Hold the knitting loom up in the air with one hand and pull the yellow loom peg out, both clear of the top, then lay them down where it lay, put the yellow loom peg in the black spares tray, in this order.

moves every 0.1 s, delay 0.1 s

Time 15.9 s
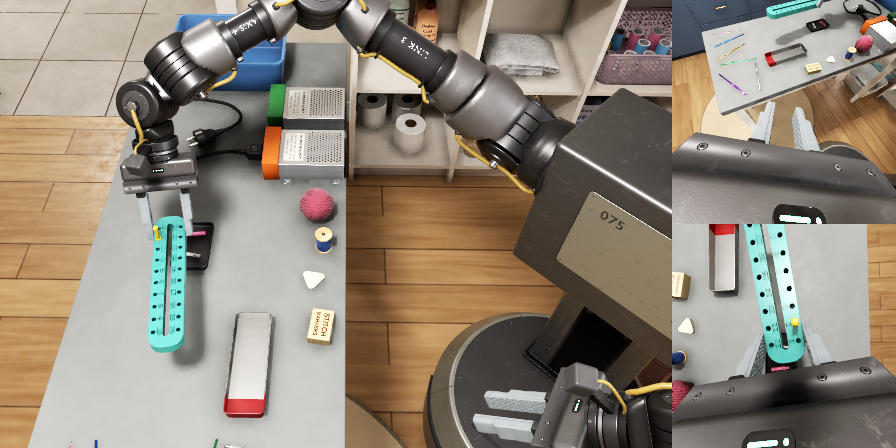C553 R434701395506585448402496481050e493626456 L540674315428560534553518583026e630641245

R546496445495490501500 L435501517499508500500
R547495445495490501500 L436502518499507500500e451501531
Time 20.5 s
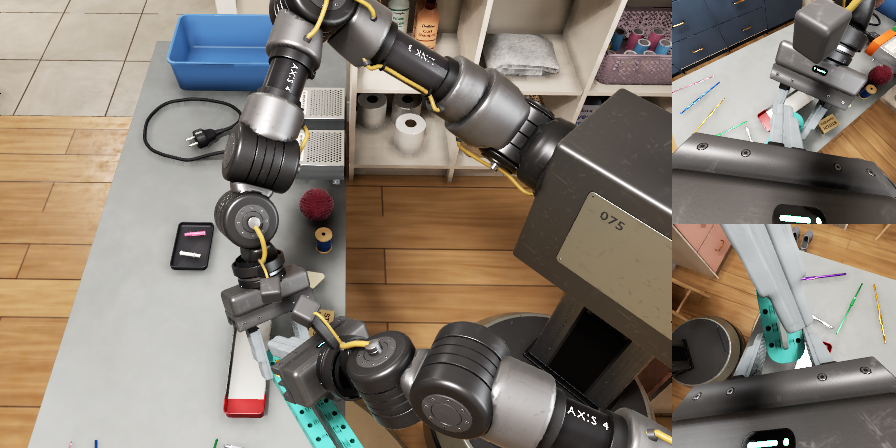C553 R483697338523577440415487450050e491619436 L480679338439563548571517569000e582643285

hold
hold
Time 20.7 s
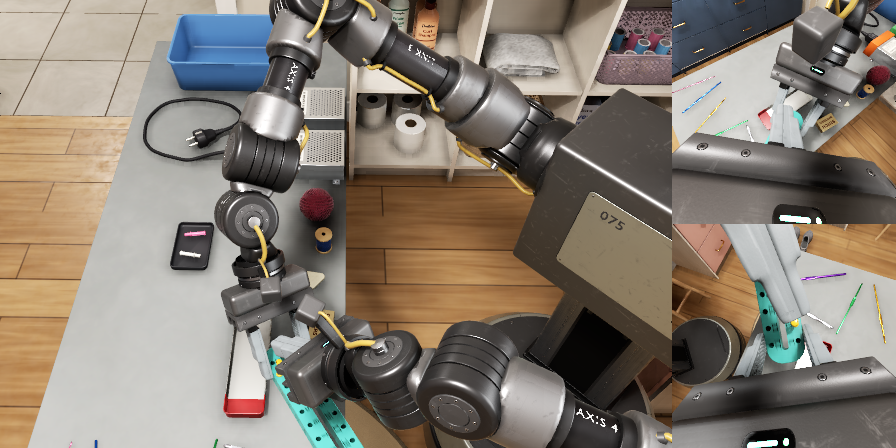C553 R483697338523577440415486450050e491619436 L481678337439563548570517569000e583643284

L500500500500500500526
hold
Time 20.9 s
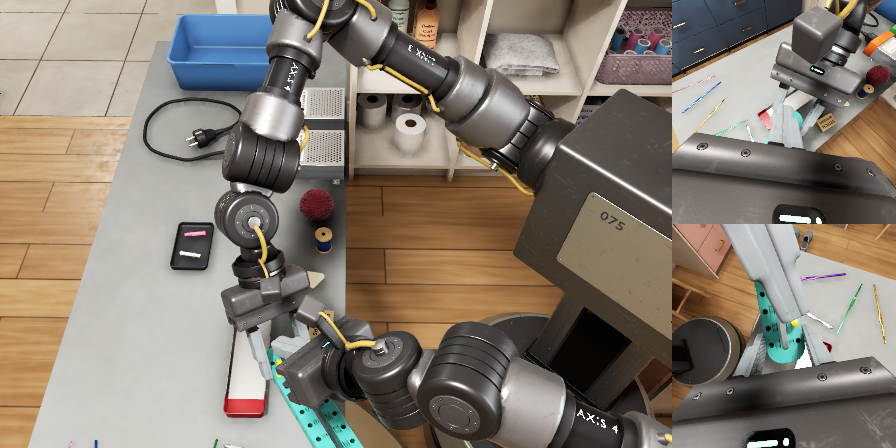C553 R483697338523577440415487450050e491619436 L481678337439563548570517569000e583643284

hold
hold
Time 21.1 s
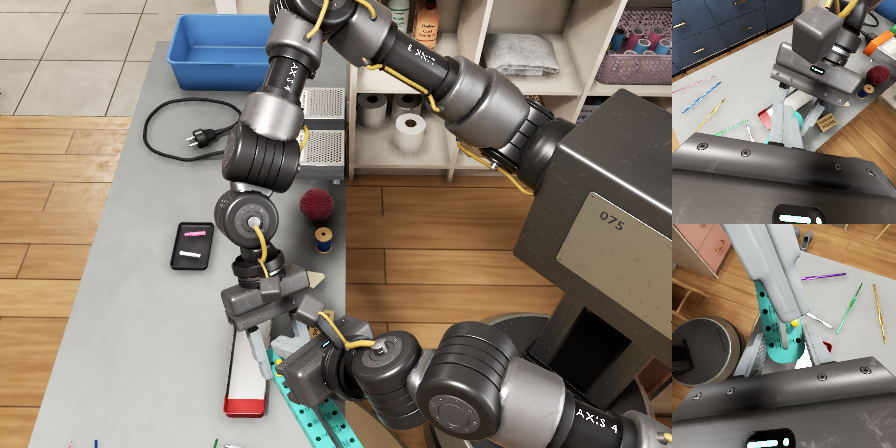C553 R483697338523577440415486450050e491619436 L481678337439563548570517569000e583643284

hold
hold
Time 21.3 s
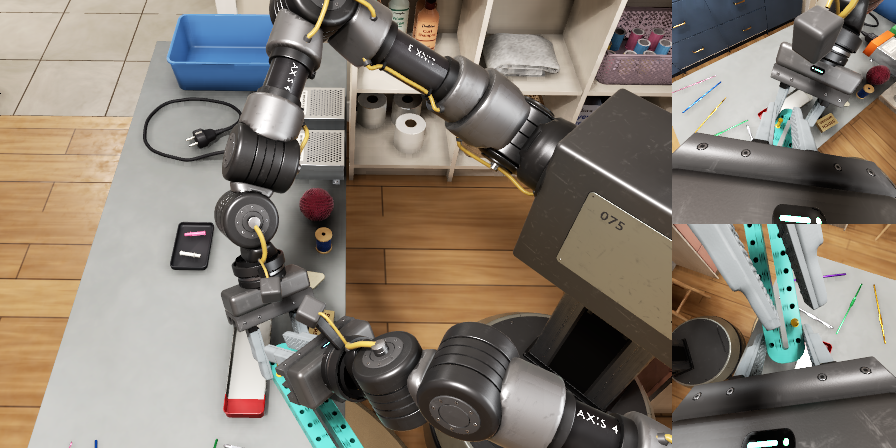C553 R483697338523577440415486450050e491619436 L481678337439563548570517569026e583643284

hold
L500502500
L499505500
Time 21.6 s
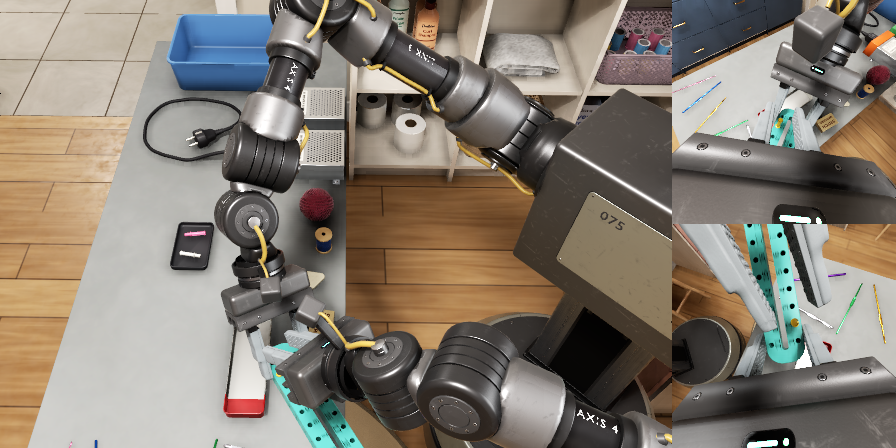C553 R483697338523577440415486450050e491619436 L481678337439563548570517569026e583643284

L498510501
L497514501
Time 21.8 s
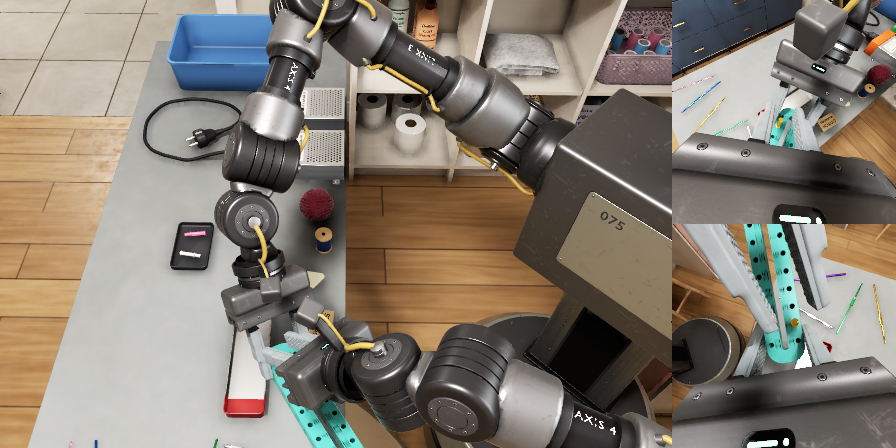C553 R483697338523577440415486450050e491619436 L481679337439563548570517569026e583643284

L496517500
L496518499
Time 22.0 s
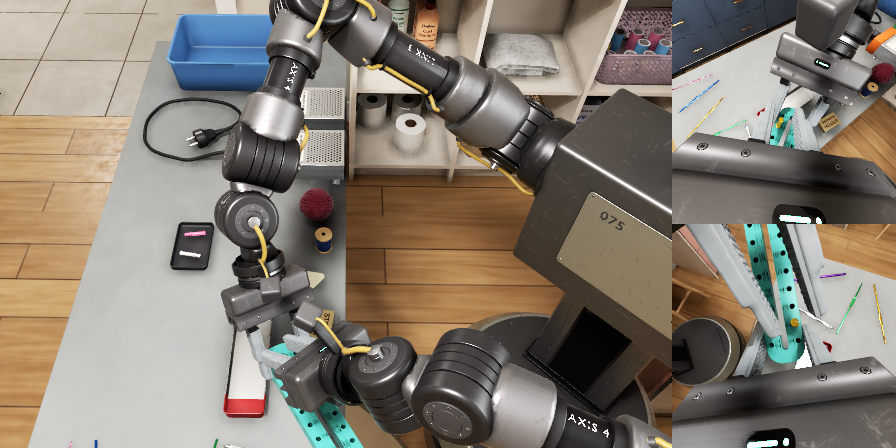C553 R483697338523577440415486450050e491619436 L480682337439563548571517569026e583645284

L497516499
L498513499
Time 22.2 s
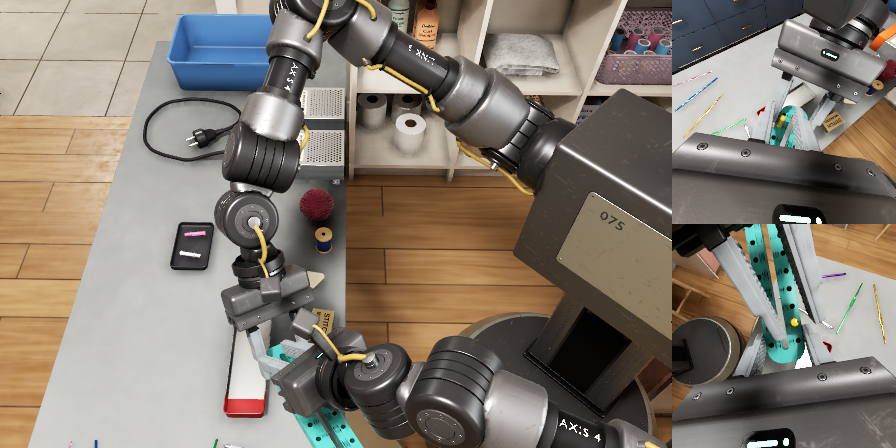C553 R483697338523577440415487450050e491619436 L479686337439563548571517569026e582647284

L500508499
L500504499
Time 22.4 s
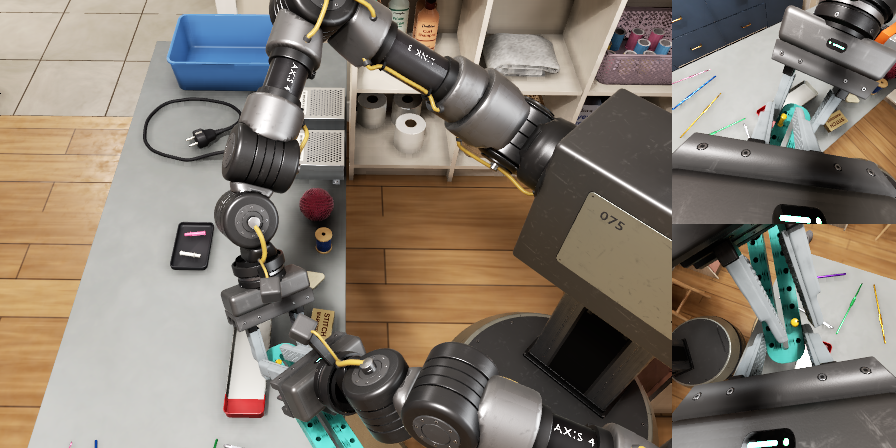C553 R483697338523577440415487450050e491619436 L479688337439563548570517569026e581649284

hold
hold
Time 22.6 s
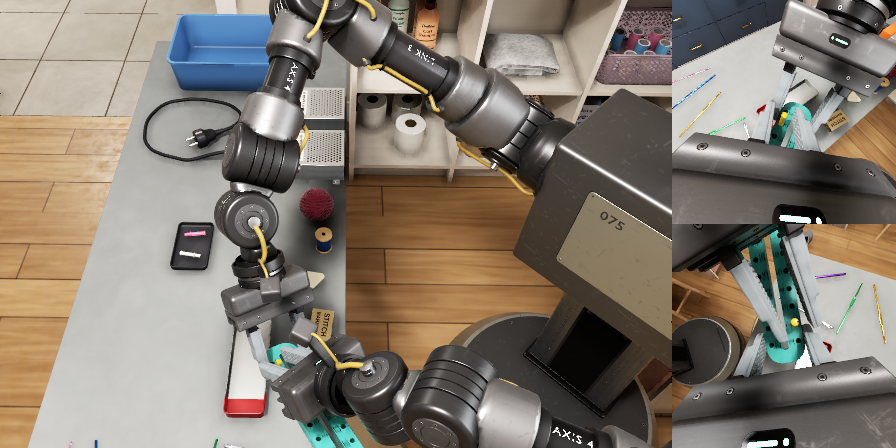C553 R483697338523577440415486450050e491619436 L479689336439563548570517569026e581649284

L501500500
hold
L500500500501500500500
L500500500
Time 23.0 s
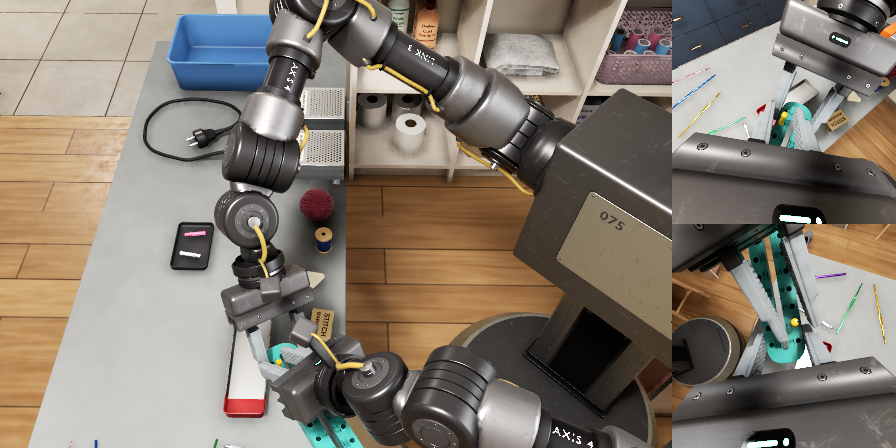C553 R483697338523577440415487450050e491619436 L479689336439563548570517569026e582649284

hold
L501499500500500500474
